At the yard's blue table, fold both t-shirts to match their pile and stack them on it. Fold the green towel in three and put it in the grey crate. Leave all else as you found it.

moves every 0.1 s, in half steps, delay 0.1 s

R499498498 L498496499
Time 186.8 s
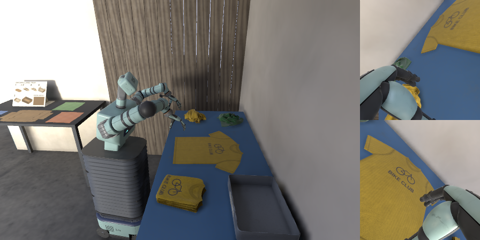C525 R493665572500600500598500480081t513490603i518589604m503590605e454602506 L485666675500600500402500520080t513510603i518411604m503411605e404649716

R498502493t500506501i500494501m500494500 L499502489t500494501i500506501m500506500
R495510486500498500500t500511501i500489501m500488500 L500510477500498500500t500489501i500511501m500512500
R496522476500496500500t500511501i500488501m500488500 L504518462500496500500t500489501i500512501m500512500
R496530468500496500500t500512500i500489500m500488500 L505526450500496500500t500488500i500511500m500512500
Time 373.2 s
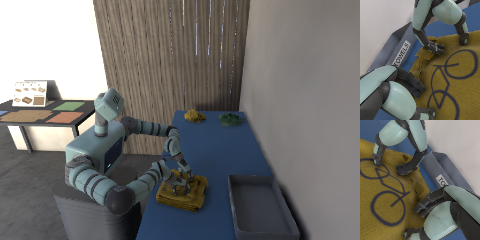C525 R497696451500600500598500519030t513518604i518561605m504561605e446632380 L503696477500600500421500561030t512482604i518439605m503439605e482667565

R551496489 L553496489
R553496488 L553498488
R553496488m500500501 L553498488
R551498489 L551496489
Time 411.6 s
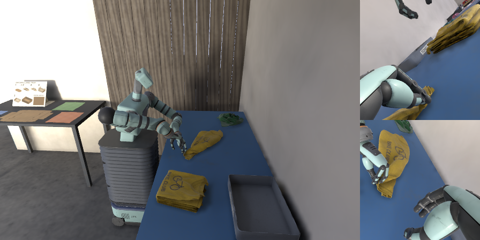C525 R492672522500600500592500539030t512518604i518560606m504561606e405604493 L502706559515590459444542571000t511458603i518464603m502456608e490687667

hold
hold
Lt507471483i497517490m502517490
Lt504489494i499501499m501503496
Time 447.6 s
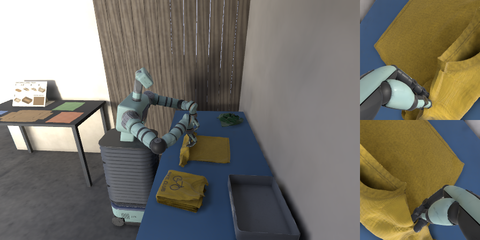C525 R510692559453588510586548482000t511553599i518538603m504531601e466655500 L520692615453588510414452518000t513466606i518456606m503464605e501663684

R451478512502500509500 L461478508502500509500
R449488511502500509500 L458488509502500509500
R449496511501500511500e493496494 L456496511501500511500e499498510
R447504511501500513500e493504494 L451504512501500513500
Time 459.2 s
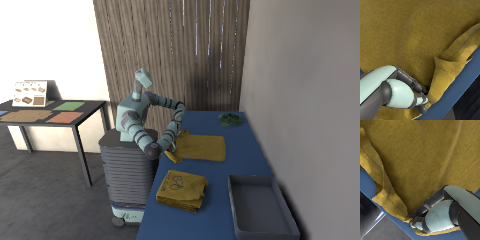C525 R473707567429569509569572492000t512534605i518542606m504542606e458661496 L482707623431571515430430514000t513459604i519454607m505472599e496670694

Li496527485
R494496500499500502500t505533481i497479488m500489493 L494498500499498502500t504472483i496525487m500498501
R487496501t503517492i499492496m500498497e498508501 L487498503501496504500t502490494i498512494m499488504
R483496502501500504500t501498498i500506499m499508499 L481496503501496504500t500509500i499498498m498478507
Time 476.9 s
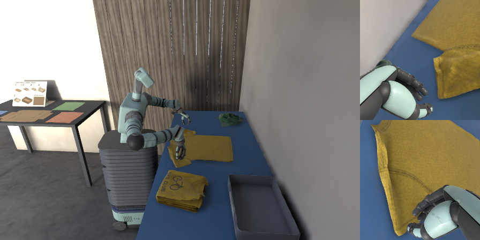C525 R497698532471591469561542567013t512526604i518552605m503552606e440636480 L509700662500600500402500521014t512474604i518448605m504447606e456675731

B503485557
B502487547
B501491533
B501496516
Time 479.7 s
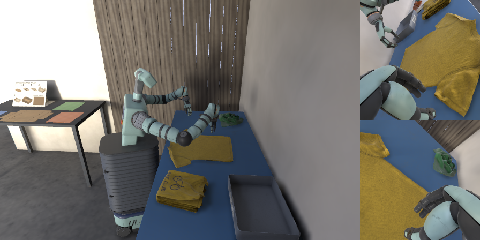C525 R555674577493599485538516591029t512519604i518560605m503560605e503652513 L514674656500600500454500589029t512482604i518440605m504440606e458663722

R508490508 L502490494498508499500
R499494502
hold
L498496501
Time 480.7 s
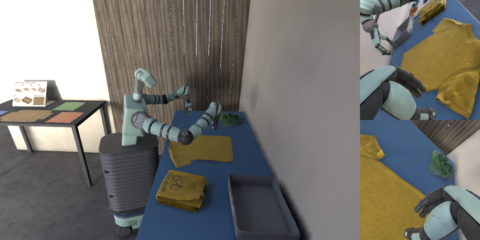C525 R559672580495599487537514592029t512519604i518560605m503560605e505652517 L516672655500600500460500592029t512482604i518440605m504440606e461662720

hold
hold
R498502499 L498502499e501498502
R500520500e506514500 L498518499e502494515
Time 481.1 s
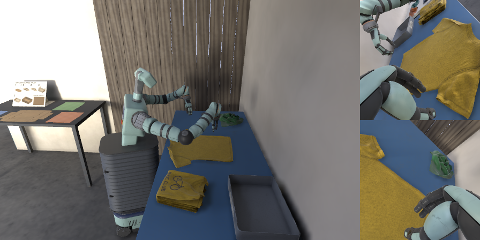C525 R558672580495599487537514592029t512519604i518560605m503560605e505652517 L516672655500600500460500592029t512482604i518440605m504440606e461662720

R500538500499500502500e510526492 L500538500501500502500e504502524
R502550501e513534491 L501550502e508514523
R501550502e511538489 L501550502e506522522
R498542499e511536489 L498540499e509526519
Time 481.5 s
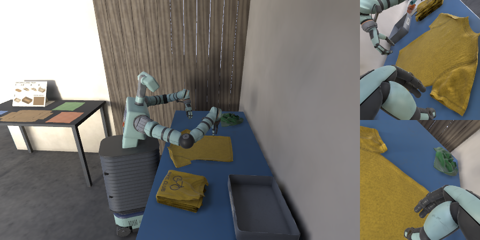C525 R559681580494599487537515592029t512519604i518560605m503560605e506657515 L516681655499600500460499592029t512482604i518440605m504440606e461663725

R494534498e513536491 L496536499e512528518
R494530498e513534491 L494532500e512526516
R496518499501500498500e512528493 L494520500e512520516
R494500500e510514494 L494502498499500498500e509504511
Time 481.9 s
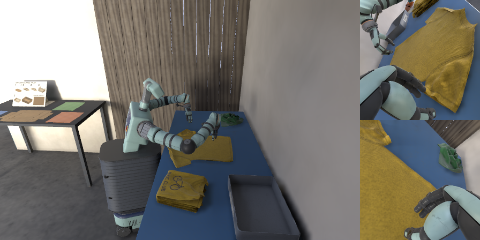C525 R559692580494599487537515592029t512519604i518560605m503560605e508664511 L516691655499600500460499592029t512482604i518440605m504440606e463668729

R494490500e504502499 L496492499
hold
hold
hold
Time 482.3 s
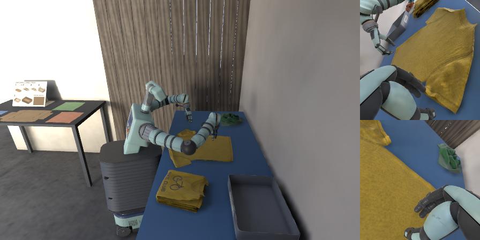C525 R558690580495599487537514592029t512519604i518560605m503560605e509665510 L516690655500600500460500592029t512482604i518440605m504440606e464668731

R513506514501498498500 L501504496500506500500
R526508528502496499500 L502508492500512500500
R535510541505496497500 L503512488498518499500
R542512551505494495500 L502512486498522499500
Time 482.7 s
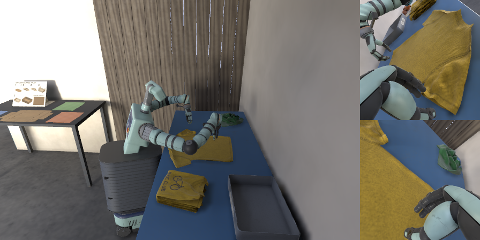C525 R562692584496599488535513593029t512519604i518560605m503560605e511667513 L516692654500600500466500594029t512482604i518440605m504440606e465669730

R547514554505494495500 L502512484498524499500
R547512554505494495500 L502514484498524499500
R545514554504494495500 L502514484498524499500
R547514554504494493500 L502514484498522499500
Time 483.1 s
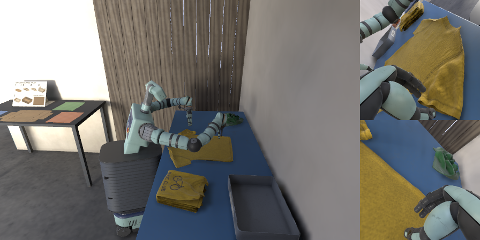C525 R573696596498600492531508595029t512519604i518560605m503560605e518671526 L517696650500600498484502599029t512482604i518440605m504440606e469673727

R547512554506494493500 L504514485498522499500
R547512554506494493500 L502514484498524499500
R547512554506494493500 L502512484498524499500
R545512554506494493500 L502512484498522499500
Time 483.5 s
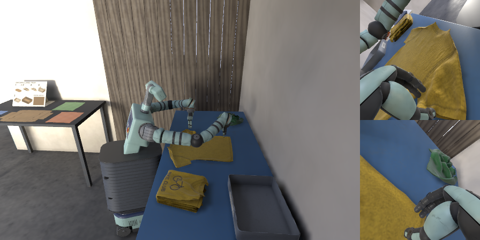C525 R583699606502600495527504596029t512519604i518560605m503560605e522672543 L518699647500600497500503600029t512482604i518440605m504440606e473677722

R534510542504496495500 L502510486498518499500
R521506529501498496500 L500506492500512500500
R509500513 L499500496500506500500
R499498502
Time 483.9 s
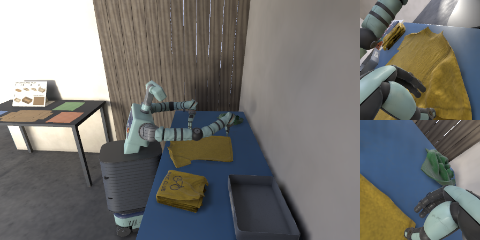C525 R592702616504600498524501597029t512519604i518560605m503560605e524670559 L519701644499600496514504599029t512482604i518440605m504440606e476679718

R496496499501500498500
hold
R497500497 L498500499
R495506495 L491506502
R493514494502500499500 L486514505
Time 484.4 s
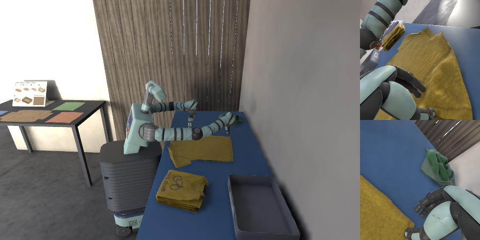C525 R593702616505600498524500597029t512519604i518560605m503560605e524669560 L519702644499600496514504599029t512482604i518440605m504440606e476679718

R494520492 L484522504
R494524490502500501500 L484524504
R495520495502500501500 L489520503
R496514499 L496514501
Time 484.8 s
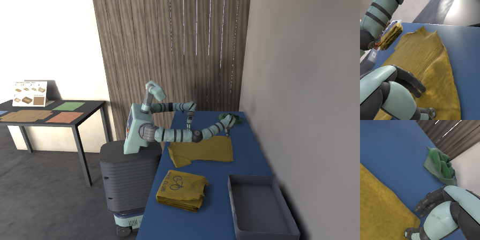C525 R592707615505600500524499597029t512519604i518560605m503560605e523673557 L516706645499600496514504599029t512482604i518440605m504440606e473682720

R496510499 L498512499
R494508498 L498508499
R494504498 L498504499
Rt501499500
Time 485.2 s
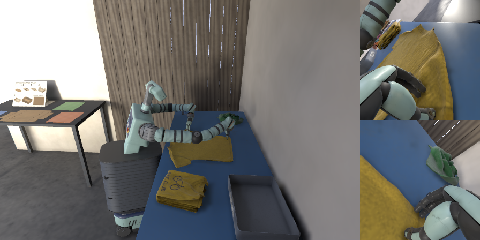C525 R592709615505600500524499597029t512519604i518560605m503560605e523675557 L516709646499600496514504599029t512482604i518440605m504440606e473684720

hold
Lt502500501
hold
Rt502498501
Rt502501500i500498500m500498500 Lt501498500i500502500m500503500
R497502497t501504500i500496500m500496500 L499504498t501495500i500505500m500506500
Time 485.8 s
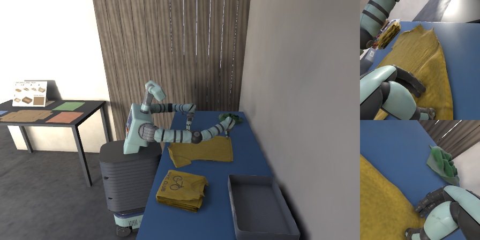C525 R592709615505600500524499597029t511519604i518560605m503560605e523675557 L515709646499600496514504599029t512482605i518440605m504440606e473684720

Rm500496500 L499504496
R497502495i500496500m500496500 L499504496i500505500m500506500
R497502495t501503500i500496500m500496500 L499504496t501495500i500505500m500506500
R497502495t501503500i500496500m500496500 L498504493t501495500i500505500m500506500
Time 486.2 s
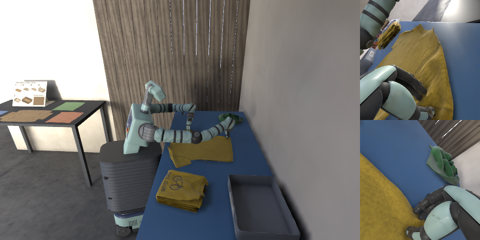C525 R592709614505600500524499597022t512522604i517556605m503556605e523675557 L515709645499600496514504599021t512480605i518445605m504446606e473684720

R497502495i500496500m500496500 L498504493t500494500i500505500m500506500
R497502495t501503500i500496500m500495500 Lt500494500i500505500m500506500
R497502495t501503500i500496500 L499504496t500494500i500505500m500506500
R497502495t501503500i500496500m500495500 L498504493t501493500i500505500m500507499
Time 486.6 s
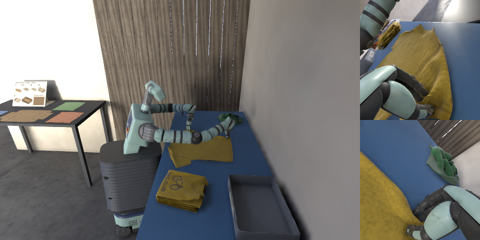C525 R592709614505600500524499597015t512524604i517552605m503551605e523675556 L515709644499600496514504599011t512476605i518451605m504453606e473684719

R497502495t501503500i500495500m500495500 Lt501493500i500506500m500507499
Rt501503500i500495500m500495500 L499504496t501493499i500506499m500507499
Rt501503500i500495500m500495500 Lt501492499i500506499
Rt501504500i500495500m500495500 Lt500497499i500506498
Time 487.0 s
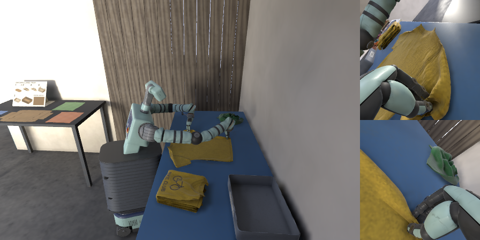C525 R592709613505600500524499597007t512527604i517547605m503545605e523676556 L515709643499600496514504599001t512471605i518456606m503459606e474684719

Ri500495500m500495500
Rt500504500i500494499m500495500 Lt501489497i499505498m500504498
Rt500505500i500494498m500495499 Lt503475490i498513494m501509495
Rt501506500 Lt505463481i497521488m502513492
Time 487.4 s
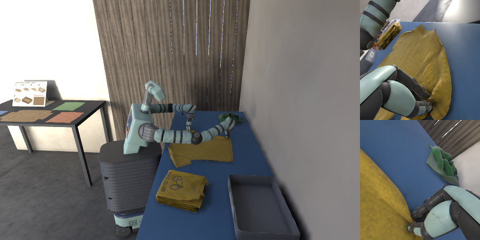C525 R592709613505600500524498597002t512528605i518543606m503542606e523676555 L515709643499600496514504599000t512472605i518458605m503460606e474684719

Rt502515495i499490496m501494497 Lt506462478i497523486m502514491
Rt504528487i497482491m502489494 Li498524486
Rt506538478i496475485m502485491 Lt506462478
hold
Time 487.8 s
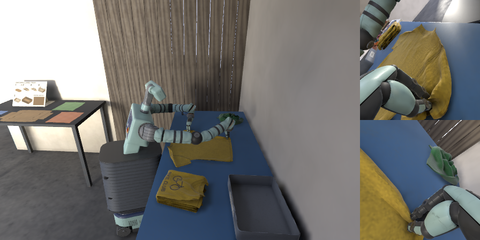C525 R592709613505600500524499597000t512528605i518540605m503540606e523676556 L515709643499600496514504599000t512469605i518458605m503461605e474684719

hold
R497502495502500499500 L498498493
R498498493i496475485 L497490487498500499500
R497494489504500501500 L495478480
R495490488504500499500 L495468474499500498500
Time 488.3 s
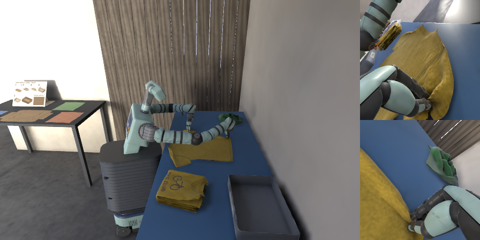C525 R592709613506600501524497597000t512529605i518541605m504540606e523676554 L515708642499600495514505599000t513469605i518458605m503462605e474684719

R493486488505500497500t506538479 L493466471497500497500
R493484488506500500500 L493466471497500497500
R495486488506500500500 L493466471497500497500
R495488488504500499500 L495468472496500499500
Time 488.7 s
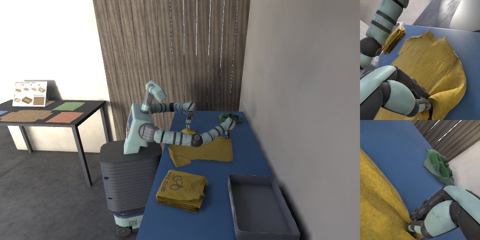C525 R592707610506600505524494597000t512528605i518540605m504540606e523677550 L514702636501600494514506599000t513469605i518458605m503462605e477681716

R496490491504500499500 L496472478496500499500
R495490495 L496480484
L496488491
hold
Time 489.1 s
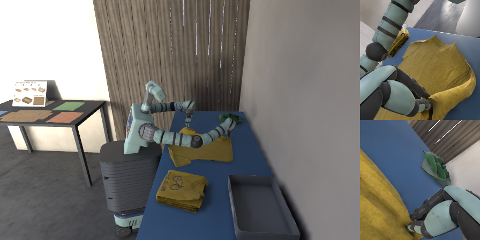C525 R591705609507599508523491597000t512528605i518540605m504540606e522677547 L514696631502600492514508599000t513469605i518458605m503462605e480678714

R498498499
hold
hold
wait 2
R495492495 L496482491
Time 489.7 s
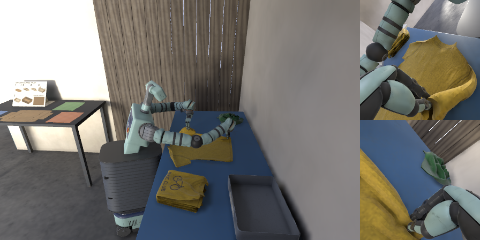C525 R591705609507599508524491597000t512528605i518540605m504540606e522677548 L514696631502600491514508599000t513469605i518458605m503462605e480678713

R494486490 L496466478502500501500
R495482486502500499500 L494454467
R494482484 L493452459504500501500
R494484484 L491458456503500503500
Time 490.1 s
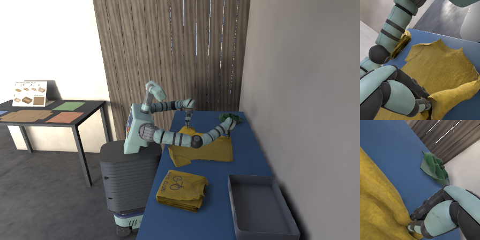C525 R591703607507599509524490597000t512528605i518540605m504540606e522677546 L513690626502600492514507599000t513469605i518458605m503462605e483673710

R496486484502500501500 L491466456503500503500
R495490486 L493476457
R494492486502500499500 L493486457502500501500
R494496486504500499500 L492500454
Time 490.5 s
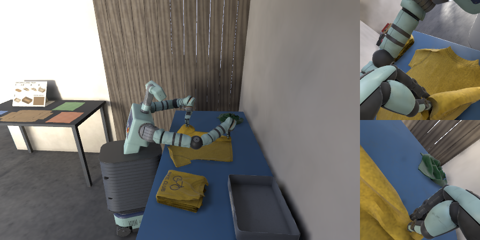C525 R591701603507599510523489597000t512528605i518540605m504540606e522676543 L512683617500600495514505599000t513469605i518458605m503462605e488666702

R494498484504500499500 L490512452
R496502484504500499500 L490522452
R495504486507500498500 L492530454
R495506488507500498500 L491534456
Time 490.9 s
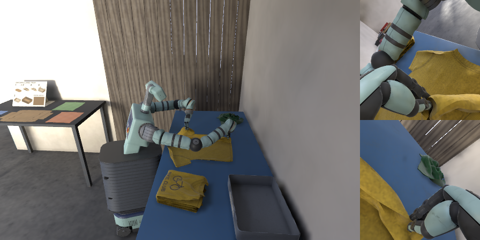C525 R590701600508599513523485596000t512528605i518540605m504540606e521678539 L510685606499600496515504599000t513469605i518458605m503462605e492666694

R495508488504500499500 L493534459
R495506488504500499500 L493536463
R495508488504500499500 L492538467
R494510490504500499500 L492542467
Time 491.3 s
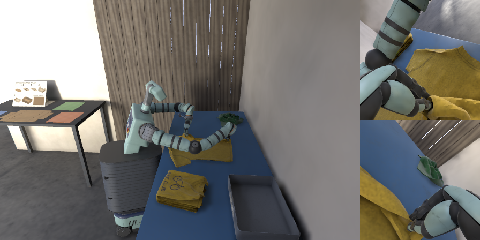C525 R590703597509598517523481595000t512529605i518540605m504540606e519681535 L509694596499600496514504599000t513469605i518458605m503462605e494671687

R496510493 L492542469
R498506493502500499500 L494532478
R497504495502500499500 L495522488
L495510495
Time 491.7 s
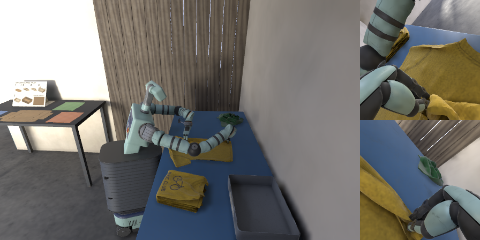C525 R590706595510597520523478595000t512529605i518540605m504540606e518684533 L508703590499600496514504599000t513469605i518458605m503462605e494677682

Rt506538478
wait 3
R496496501
R495496503
R495496503
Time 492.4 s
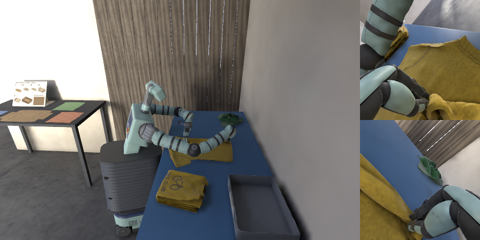C525 R590706595510597521523478595000t512529605i518540605m504540606e518684533 L508705589500600496514504599000t513469605i518458605m503462605e494678681

hold
hold
R498496501496500501500t505538480 L498498501t505463479
R497496503489500503500t504528487i498485491m500493494 Lt504473487i498516492m501505496
R497496503487500503500t501508497i500503499m500507498 L498500501t501494496i500497499m500490500
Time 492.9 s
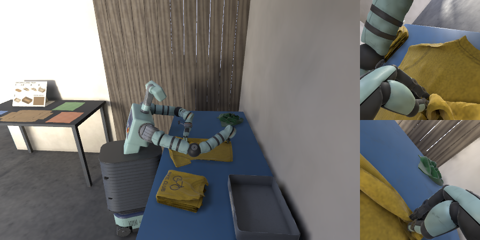C525 R589706595510597520523478595000t512529605i518540605m504540606e518684533 L508705589500600496514504599000t513469605i518458605m503462605e494678681

R497496503487500503500t501493500i500516501m500516499 Lt500509500i500486500m500483501
R498496501485500502500t501490500i500516500m502517500 L498500501t500512500i499482500m499480501
R498496501487500503500t501486500i499518499m502515500 Lt500516501i499483500m499485500
R497494503493500502500t500493500i500508500m501506500 Lt500508500i500493500m500493499
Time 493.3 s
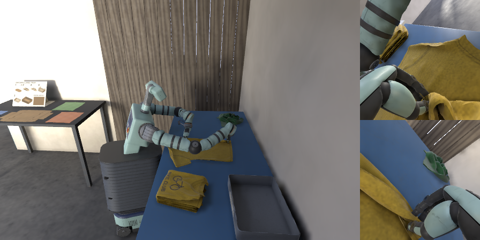C525 R589706595508599511523488596008t513529604i518549605m503550605e520680536 L508705589500600496514504599007t513470604i518451605m504451606e494679681

Rt500498500i500502500 Lt500502500i500499500m500499499
R496496501 Li500502500
Li500502500
hold
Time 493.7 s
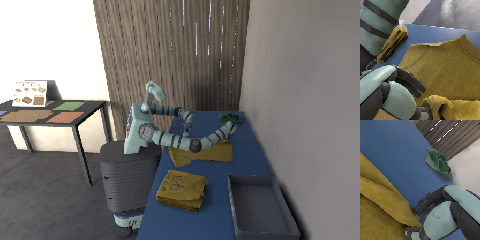C525 R589706595506600506523493597027t513519604i518559605m504559605e520679537 L508706589500600496514504599027t513480604i518440605m503441605e494679681

hold
hold
R495496495496500499500 L498498493
R493496488494500500500 L495498486
R493496479491500502500 L494498478
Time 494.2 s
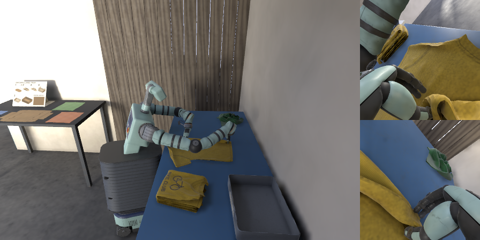C525 R589706594507600504523494597027t513520604i518559605m504559605e520679537 L508706588500600496514504599026t513480604i518442605m503441605e494679681

R492496475489500503500 L493500473
R493496473487500503500 L493498471498500501500
R493498473487500503500 L493498471e500510471
R491498471489500503500 L494498469e500508469
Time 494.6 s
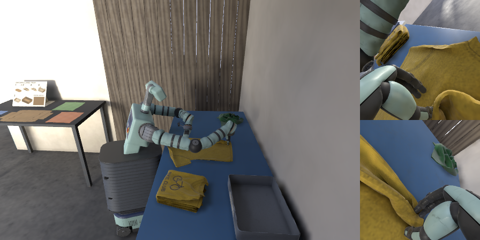C525 R588706588504600496523503597027t513520604i518559605m504559605e520677535 L507706582499600495514505599026t513480604i518442605m503441605e494679676

R491496471493500502500 L494498467e500504469
R491496471496500501500 L492496467
R494496469 L492496467
R494496469496500501500 L492498467
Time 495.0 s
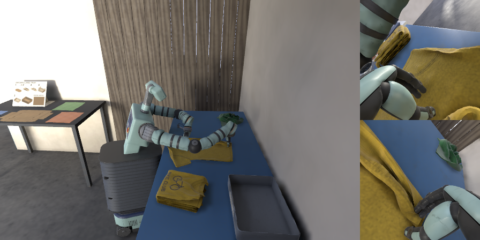C525 R587707582503600491523508597027t513520604i518559605m504559605e519676532 L506706575499600495514505599026t513480604i518442605m503441605e494679669

R492496467 L492496467
R491494464 L492492467501498498500
R492488462502500499500 L494488467502498499500
R491470456504500499500e491484473 L496472470504500499500
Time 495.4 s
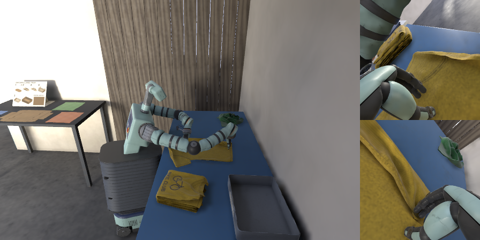C525 R586706575503599489523510597027t513520604i518559605m504559605e517676527 L505706567499600496514504599026t513480604i518442605m503441605e494677661

R490456454504500499500 L497456472504500499500
R492456462504500499500 L498456479504500499500
R495466474504500499500 L497466487504500499500
R495480486 L497480495
